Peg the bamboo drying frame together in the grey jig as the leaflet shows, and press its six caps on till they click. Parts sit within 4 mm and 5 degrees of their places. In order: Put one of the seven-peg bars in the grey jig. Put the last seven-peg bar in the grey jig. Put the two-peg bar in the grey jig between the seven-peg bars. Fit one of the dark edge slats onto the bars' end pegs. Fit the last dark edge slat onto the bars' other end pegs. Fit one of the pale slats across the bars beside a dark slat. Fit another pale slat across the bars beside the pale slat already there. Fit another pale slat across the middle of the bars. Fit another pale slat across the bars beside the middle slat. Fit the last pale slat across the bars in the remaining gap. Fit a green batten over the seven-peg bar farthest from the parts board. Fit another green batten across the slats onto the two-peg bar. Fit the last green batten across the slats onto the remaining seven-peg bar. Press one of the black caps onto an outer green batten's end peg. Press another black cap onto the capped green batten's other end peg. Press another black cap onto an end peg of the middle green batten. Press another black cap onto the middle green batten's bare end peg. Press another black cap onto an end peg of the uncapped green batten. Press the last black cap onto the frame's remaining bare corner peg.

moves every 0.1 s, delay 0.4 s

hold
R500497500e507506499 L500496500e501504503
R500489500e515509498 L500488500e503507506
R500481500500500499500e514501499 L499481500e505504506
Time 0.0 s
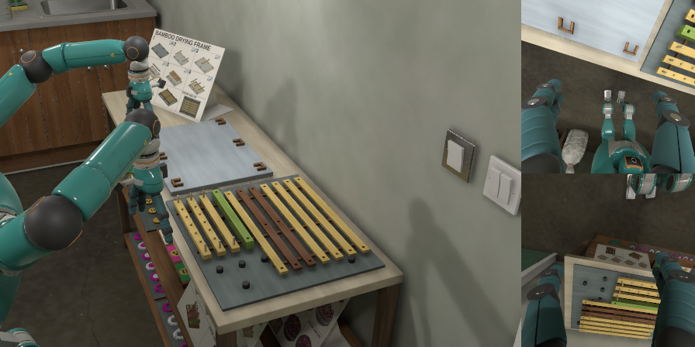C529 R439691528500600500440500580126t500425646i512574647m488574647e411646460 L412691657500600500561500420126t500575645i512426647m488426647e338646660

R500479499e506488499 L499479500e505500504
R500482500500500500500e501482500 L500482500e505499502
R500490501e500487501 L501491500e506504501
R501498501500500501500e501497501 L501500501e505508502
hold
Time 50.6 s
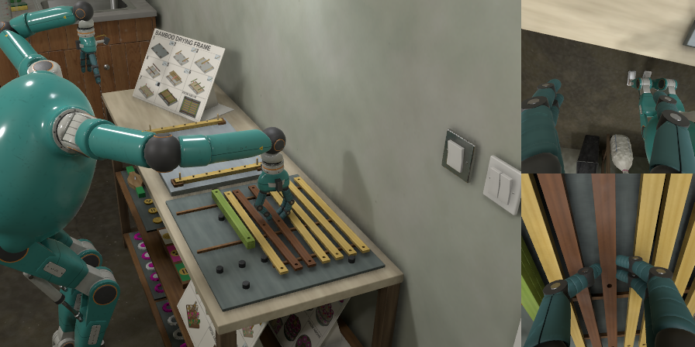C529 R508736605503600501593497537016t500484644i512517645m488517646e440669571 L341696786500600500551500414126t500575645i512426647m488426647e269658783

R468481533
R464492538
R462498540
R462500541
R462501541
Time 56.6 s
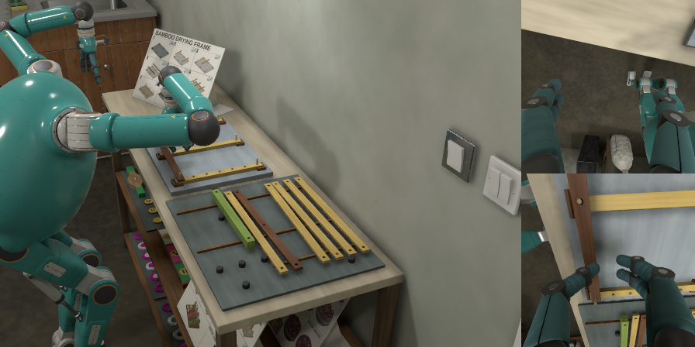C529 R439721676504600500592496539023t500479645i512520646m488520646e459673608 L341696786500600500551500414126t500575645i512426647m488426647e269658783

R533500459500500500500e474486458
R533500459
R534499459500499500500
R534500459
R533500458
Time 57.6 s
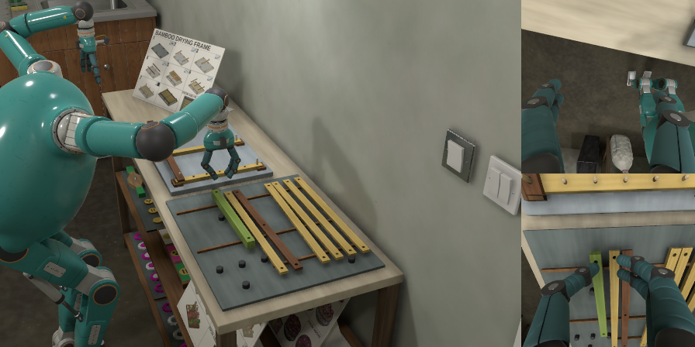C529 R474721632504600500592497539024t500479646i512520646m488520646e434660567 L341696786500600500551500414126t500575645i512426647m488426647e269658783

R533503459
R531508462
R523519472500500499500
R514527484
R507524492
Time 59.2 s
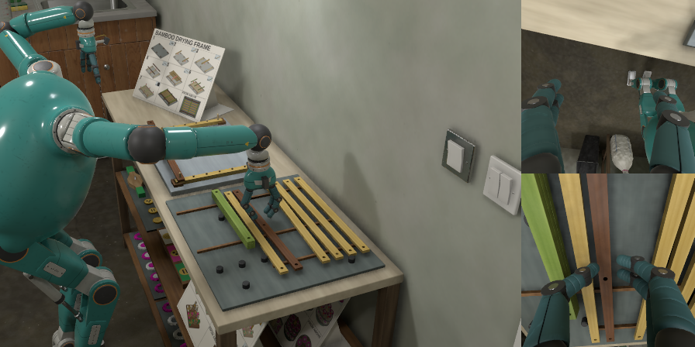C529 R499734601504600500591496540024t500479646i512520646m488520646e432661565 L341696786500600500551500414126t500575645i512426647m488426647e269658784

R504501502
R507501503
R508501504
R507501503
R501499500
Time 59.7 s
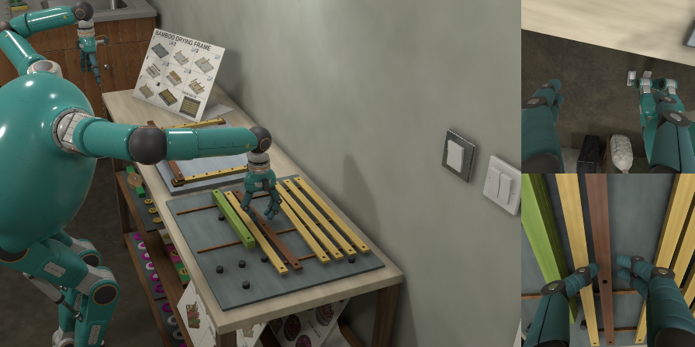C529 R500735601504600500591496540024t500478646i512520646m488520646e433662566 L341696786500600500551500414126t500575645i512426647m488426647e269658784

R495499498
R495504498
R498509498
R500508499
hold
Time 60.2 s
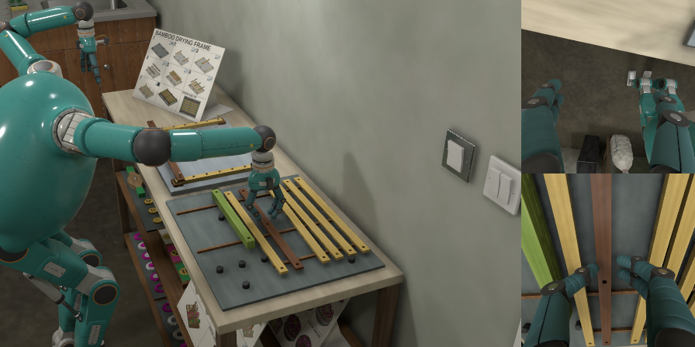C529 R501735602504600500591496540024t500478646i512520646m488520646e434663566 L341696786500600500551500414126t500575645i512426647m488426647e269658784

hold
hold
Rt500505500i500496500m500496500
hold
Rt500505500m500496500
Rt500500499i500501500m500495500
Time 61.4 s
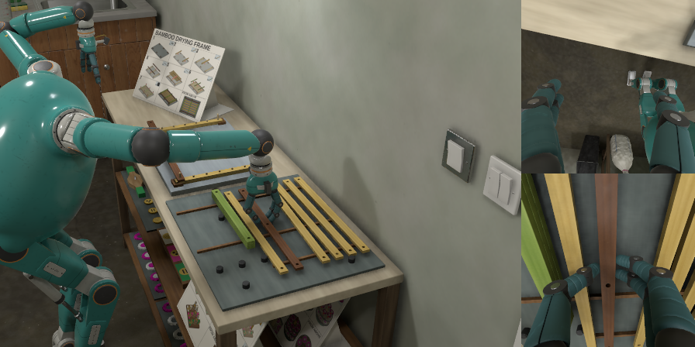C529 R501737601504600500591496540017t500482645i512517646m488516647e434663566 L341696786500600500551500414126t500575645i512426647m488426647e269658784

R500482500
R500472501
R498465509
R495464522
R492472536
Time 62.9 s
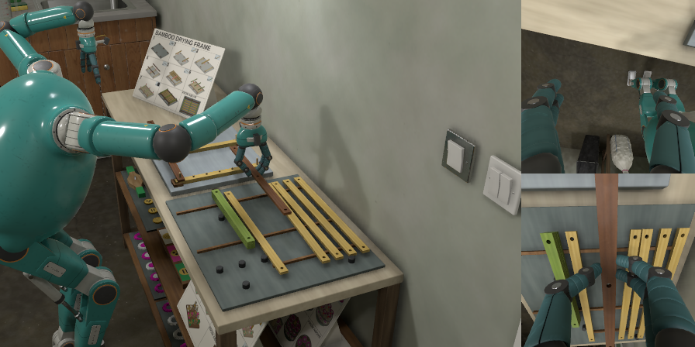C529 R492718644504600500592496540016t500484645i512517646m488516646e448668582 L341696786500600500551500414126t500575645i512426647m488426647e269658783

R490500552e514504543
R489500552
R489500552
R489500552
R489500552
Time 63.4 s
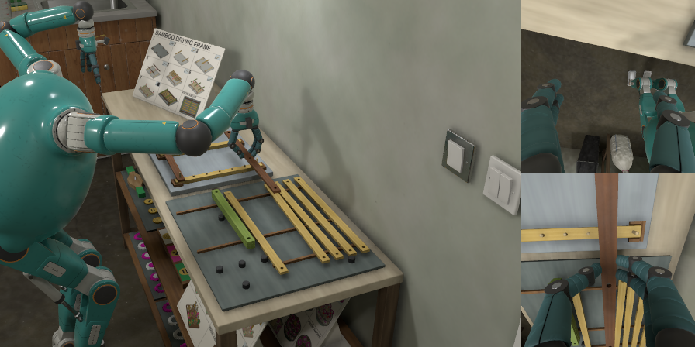C529 R486719673504600500592497539016t500484645i512517646m488516646e458673604 L341696786500600500551500414126t500575645i512426647m488426647e269658784

R489500552
R489500553
R490500552e492495550
R489500552
R490503548
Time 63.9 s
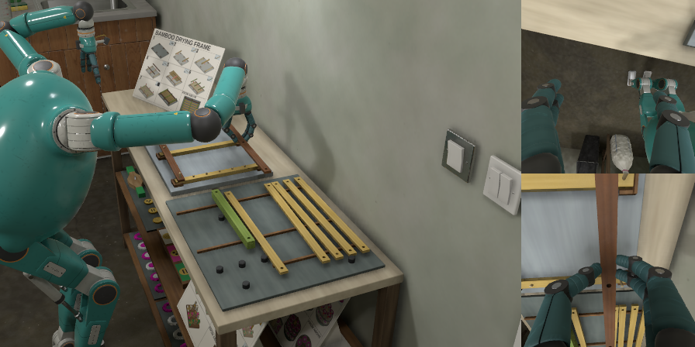C529 R481719698504600500592497539016t500484645i512517646m488516646e460675630 L341696786500600500551500414126t500575645i512426647m488426647e269658784

R492511539t500526487i500478490m500478489
R495514526500501499500
R498514512
R500509504
R500504500
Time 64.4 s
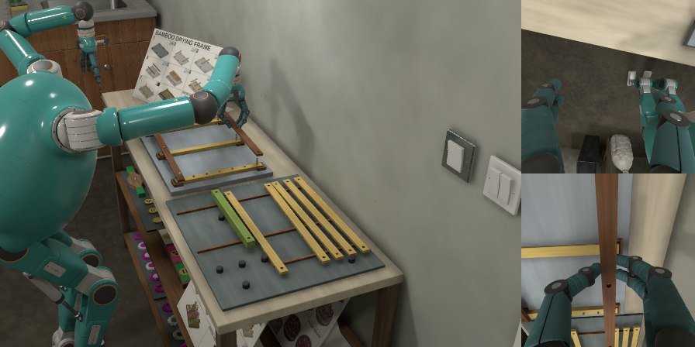C529 R475720726504600500592497539016t500484645i512517646m488516646e454674656 L341696786500600500551500414126t500575645i512426647m488426647e269658784

R500501500
R500500500
hold
R500501500500499500500
R501503499500498500500
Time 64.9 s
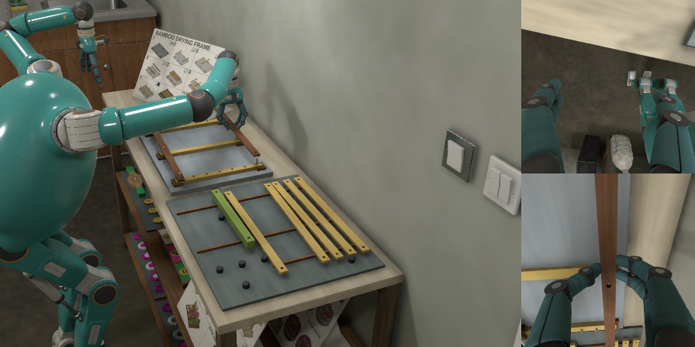C529 R474725731505600500592496538016t500484645i512517646m488516646e452676659 L341696786500600500551500414126t500575645i512426647m488426647e269658783

R501507499500498500500
R500510500
R500511500
R500511500
R500511500
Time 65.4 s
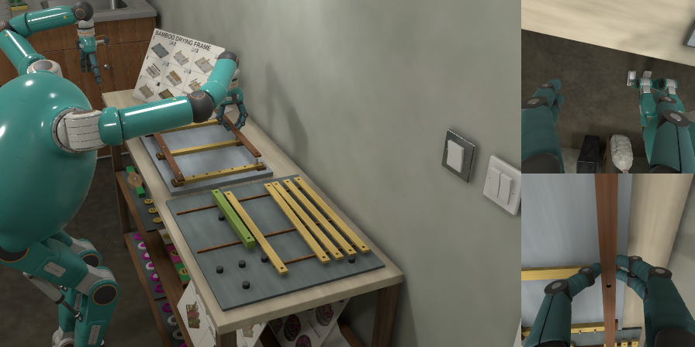C529 R474727730505600500591496541016t500484645i512517646m488516646e452677659 L341696786500600500551500414126t500575645i512426647m488426647e269658783

R500511500
R500509500
hold
hold
hold
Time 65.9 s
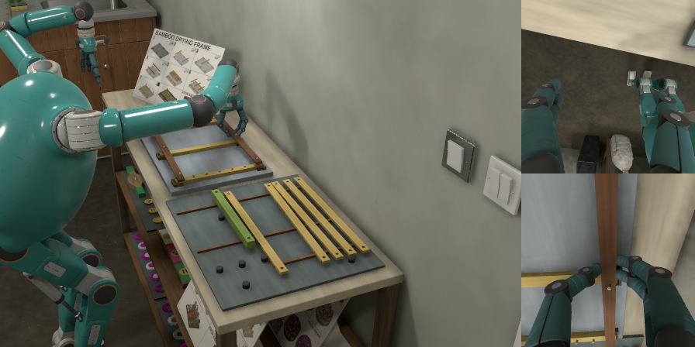C529 R474733730505600500591496541016t500484645i512517646m488516646e453680658 L341696786500600500551500414126t500575645i512426647m488426647e269658783

Rt500514495i500489496m500488496
Rt500501500i500499500m500499500
Rt500499500i500501500m500501500
Rt500498500i500502500m500503500
Rt500499499
Ri500501500
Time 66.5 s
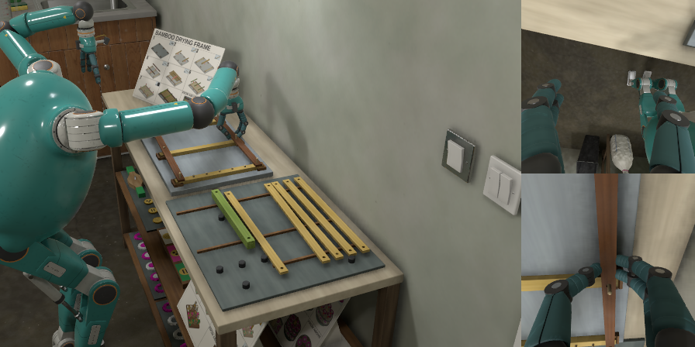C529 R474734730505600500591496541017t500483645i512517646m488517646e453681658 L341696786500600500551500414126t500575645i512426647m488426647e269658783

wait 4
R500495500
R500488498
R501478491
R503473481t500499500e508484482
R506477466
R508486453t500498501i500501500m500501500
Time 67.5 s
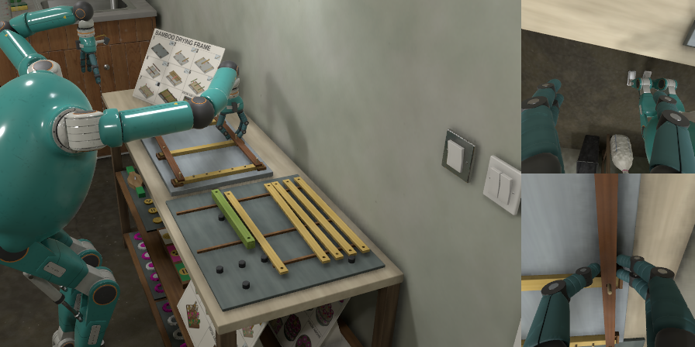C529 R474731730505600500591496541022t500481645i512520646m488519646e453680658 L341696786500600500551500414126t500575645i512426647m488426647e269658783

R509494446500500501500
R509498445
R510500445
R510500446e501496449
R509501446
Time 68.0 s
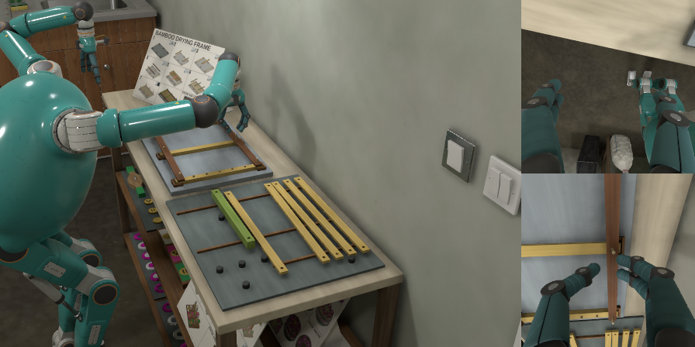C529 R477722714505600500591495541024t500479645i512520646m488520646e459676638 L341696786500600500551500414126t500575645i512426647m488426647e269658783

R509500446500501500500
R509500445
R510500445
R509500446
R509500446
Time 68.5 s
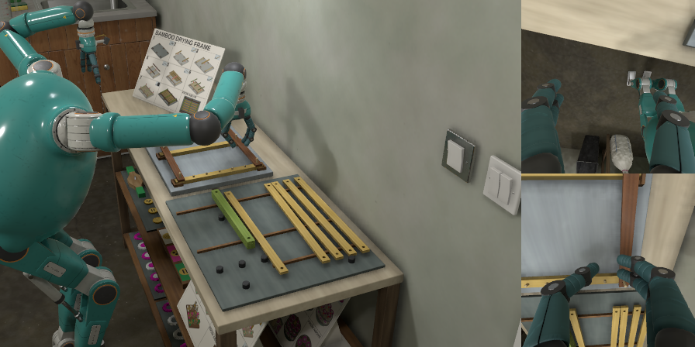C529 R483722681504600501591496540025t500478646i512520646m488520646e459675610 L341696786500600500551500414126t500575645i512426647m488426647e269658783

R509500446
R510500446499501501500
R510500446
R510500446
R509500446
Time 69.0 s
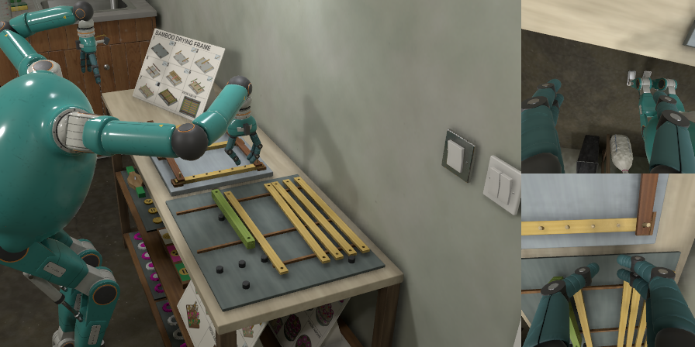C529 R487722654504600501592496540025t500478646i512520646m488520646e450671585 L341696786500600500551500414126t500575645i512426647m488426647e269658783

R509499446
R510500446500501500500
R510500446
R509500446
R510500446
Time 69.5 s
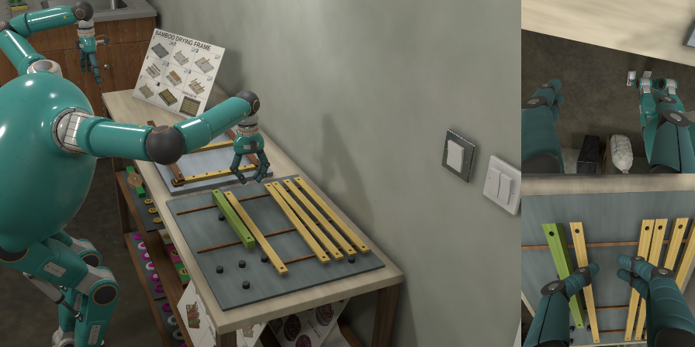C529 R492721624504600500592497539025t500478646i512520646m488520646e437663569 L341696786500600500551500414126t500575645i512426647m488426647e269658783

R510500446
R510500446500500500500
R510502447
R509507450500501500500
R507518462
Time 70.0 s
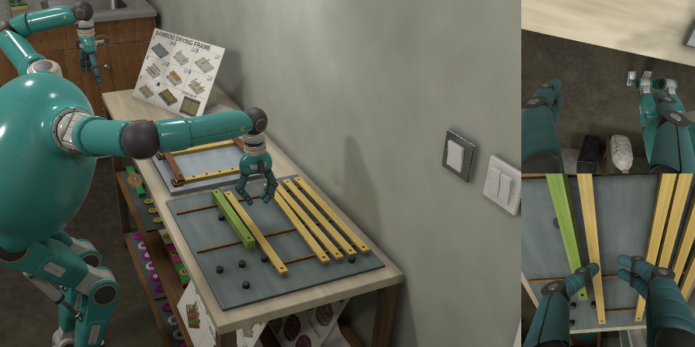C529 R498721594503600500592497538025t500478646i512520646m488520646e427656563 L341696786500600500551500414126t500575645i512426647m488426647e268658783

R504528476
R502525488
R501516496
R500508500
hold
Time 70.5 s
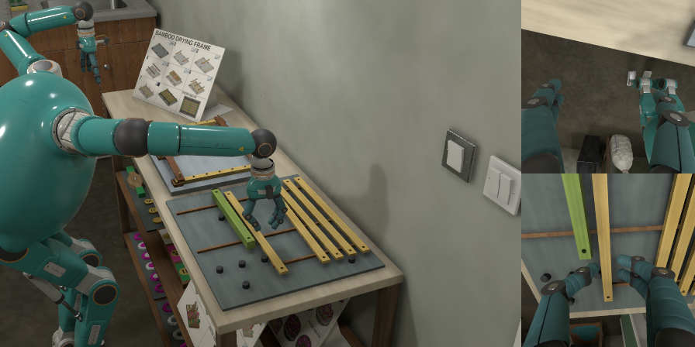C529 R502728569503600501593497538025t500478646i512520646m488520646e426656562 L341696786500600500551500414126t500575645i512426647m488426647e269658783

R500500500
hold
hold
R501502500
R501504500
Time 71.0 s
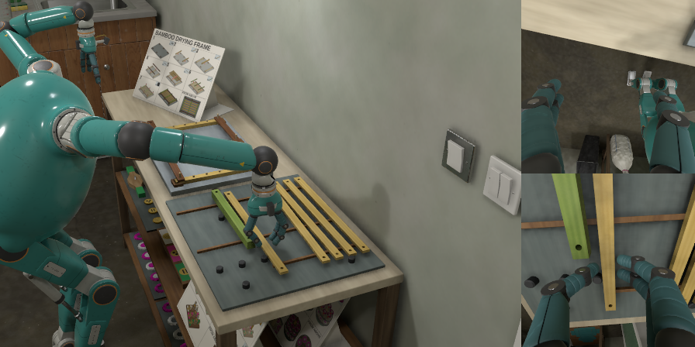C529 R502733567503600500593497538025t500478646i512520646m488520646e427657562 L341696786500600500551500414126t500575645i512426647m488426647e269658783

R500506500
R500507500
R500508500
R500508500
R500505500
hold
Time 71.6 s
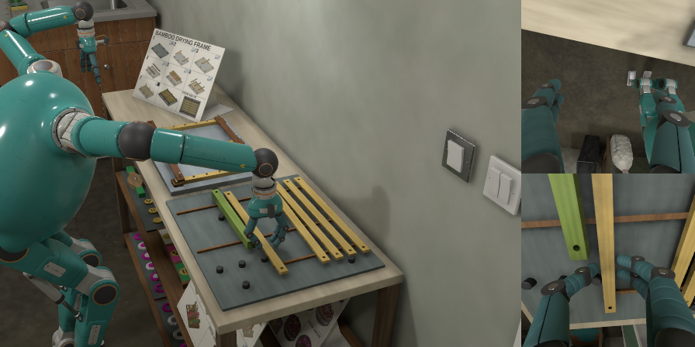C529 R502735567503600500593497538025t500478646i512520646m488520646e428658563 L341696786500600500551500414126t500575645i512426647m488426647e269658783

hold
Rt500505500i500496500m500496500
Rm500495500
Rt500506500i500496500
Rt500501500i500499500m500499500
Rt500511495i500492497m500492497
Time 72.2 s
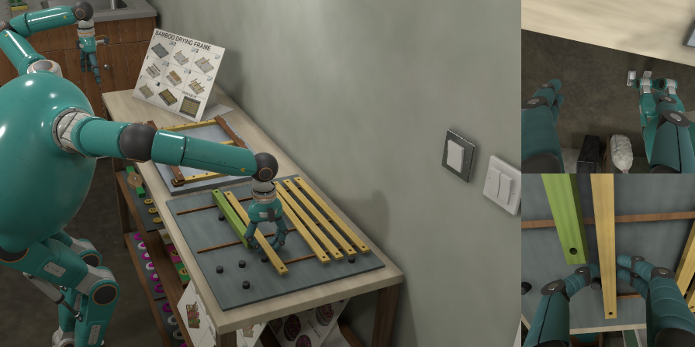C529 R502737567503600500593497538021t500481646i512519646m488519647e428659563 L341696786500600500551500414126t500575645i512426647m488426647e269658783

Rt500522489i500484493m500484493
Rt500528484i500478490m500478490
R502500501t500526486i500479491
R504499502t500526486i500479491
R506497503m500478491
R507495503
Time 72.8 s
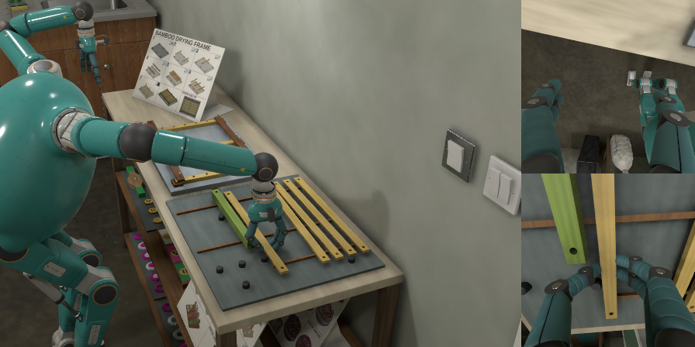C529 R502737567503600500593497538016t500484645i512517646m488517646e428659563 L341696786500600500551500414126t500575645i512426647m488426647e269658783

R505492502
R502487501
R500476500
R498467502
R490464514
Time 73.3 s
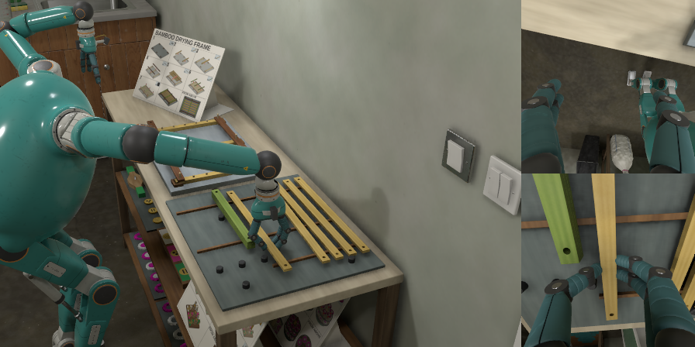C529 R505735569503600500593497538016t500484645i512517646m488517646e430660564 L341696786500600500551500414126t500575645i512426647m488426647e269658783

R482468527501500500500
R476479537
R473491543
R472498545501500501500
R472501545
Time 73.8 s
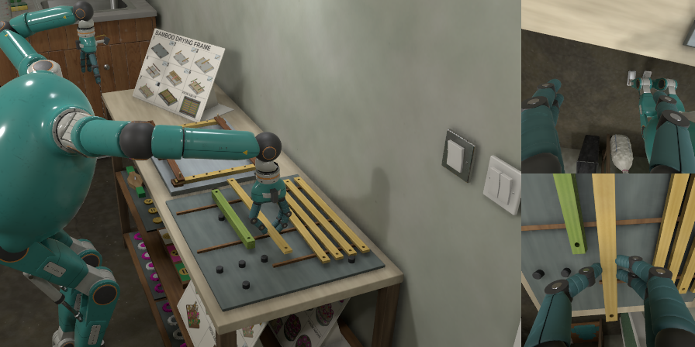C529 R501719575504600501593496537016t500484645i512517646m488517646e425655562 L341696786500600500551500414126t500575645i512426647m488426647e269658783

R472501546
R471501546501500501500
R472500545
R472500545
R472501546
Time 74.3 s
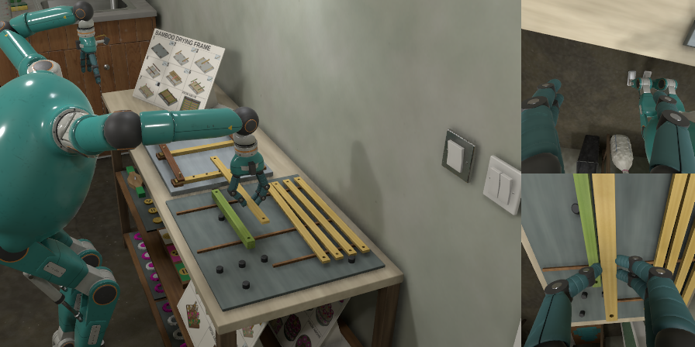C529 R488717597504600501593496537016t500484645i512517646m488517646e420649561 L341696786500600500551500414126t500575645i512426647m488426647e269658783

R472501546502500501500
R472501545
R472501545
R473500545
R473500546e534526524
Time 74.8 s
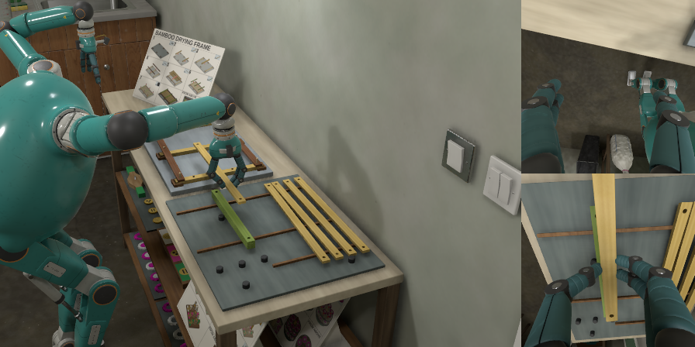C529 R471718624503600502593496537016t500484645i512517646m488517646e425653563 L341696786500600500551500414126t500575645i512426647m488426647e269658784

R473501546501500501500t500525487i500478491m500478490e534523530
R472500545
R472501545
R473501546501500500500
R473502546502500501500
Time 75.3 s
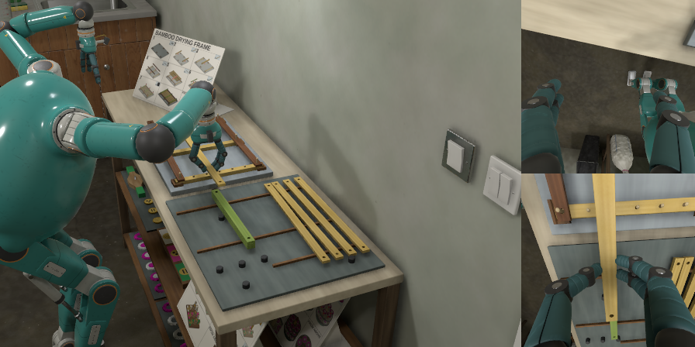C529 R458718647503600503593496537016t500484645i512517646m488517646e442666574 L341696786500600500551500414126t500575645i512426647m488426647e269658783

R473504543
R478512535
R485520525
R493520513
R498515504
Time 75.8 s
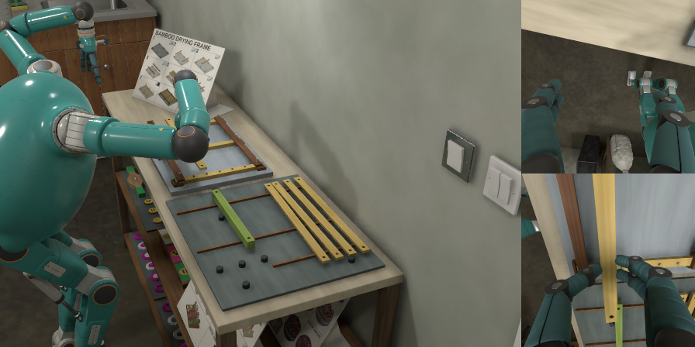C529 R441719674502600505593497537016t500484645i512517646m488517646e457677600 L341696786500600500551500414126t500575645i512426647m488426647e269658784

R499508500
hold
hold
hold
R500505500501499500500
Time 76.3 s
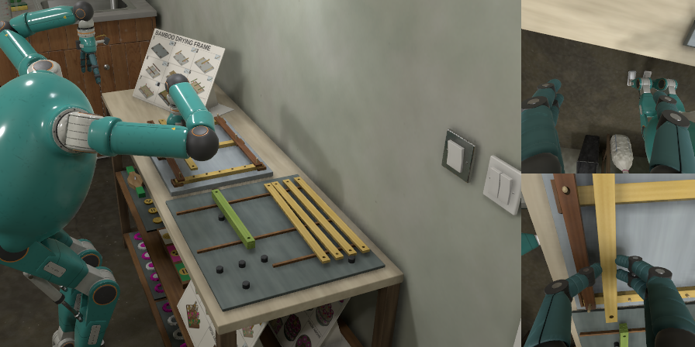C529 R437727681502600505593497537016t500484645i512517646m488517646e459683608 L341696786500600500551500414126t500575645i512426647m488426647e269658783

R500511500502499500500
R500511500
R500508500
R500507500
R500506500
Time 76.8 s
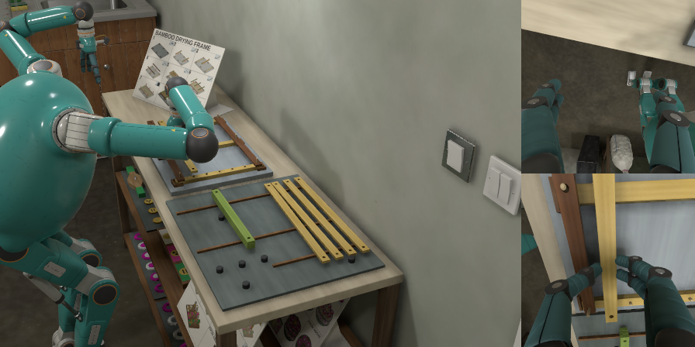C529 R437730681502600507592496538016t500484645i512517646m488517646e459684607 L341696786500600500551500414126t500575645i512426647m488426647e269658783

R500503500
R500501500
hold
hold
Rt500513495i500488496m500488496
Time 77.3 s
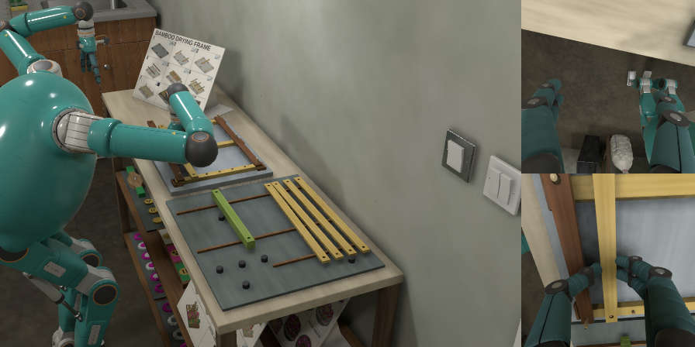C529 R437733681502600507592496538016t500484645i512517646m488517646e458686607 L341696786500600500551500414126t500575645i512426647m488426647e269658783

Rt500501500i500499500m500499500
Rt500499500i500501500m500501500
Rt500498500i500503500m500502500
hold
Rm500501500
Rt500500499i500500499
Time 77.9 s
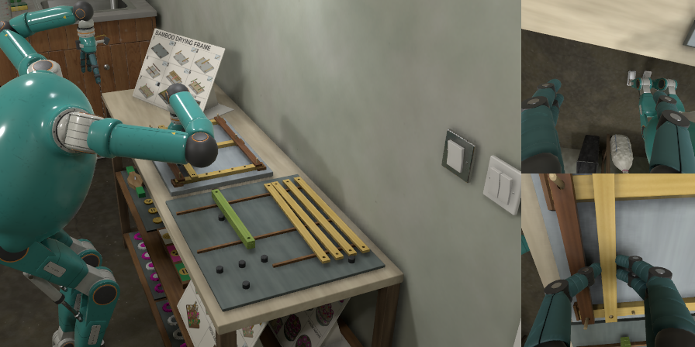C529 R437733681502600507592496538020t500482645i512519647m488519646e458686607 L341696786500600500551500414126t500575645i512426647m488426647e269658783

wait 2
Rm500499500
Ri500500501
R500497500
R500493500e500492502
R503485497
R507476493
R516475485t500499501m500501500
R528482475499501500500t500498501
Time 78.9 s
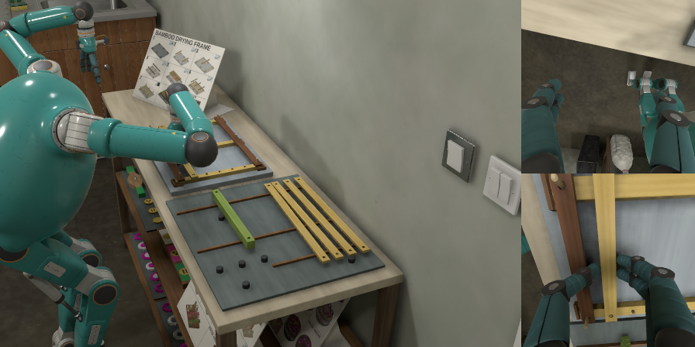C529 R437732681502600507592496538021t500481644i512520647m488519646e459684607 L341696786500600500551500414126t500575645i512426647m488426647e269658783

R535489468
R538495466499500500500i500501500m500501500
R539499466499500499500t500499500
R539500466
R539500465499501499500
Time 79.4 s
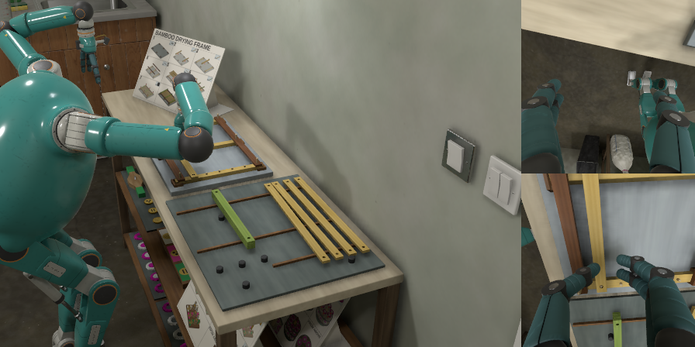C529 R448722671502600506593496537023t500480645i512520647m488520646e455676594 L341696786500600500551500414126t500575645i512426647m488426647e268658783

R539500465
R539500466499501500500
R539500466
R539500466499500499500
R539500466
